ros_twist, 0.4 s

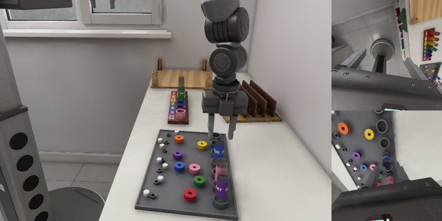R 118 -724 118, 0 0 -100, 47 -88 0, 44. L 457 10 418, 0 0 -100, 0 -100 0, 110. Camera -478 -911 473, 77 47 -42, 52 -85 0

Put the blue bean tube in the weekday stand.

right_twist: {linear: {x: 0.003, y: 0.000, z: -0.025}, angular: {x: 0.00, y: 0.00, z: 0.00}}
right_gripper: {position: 0.044}
left_twist: {linear: {x: 0.000, y: 0.000, z: 0.000}, angular: {x: 0.00, y: 0.00, z: 0.00}}
left_gripper: {position: 0.110}
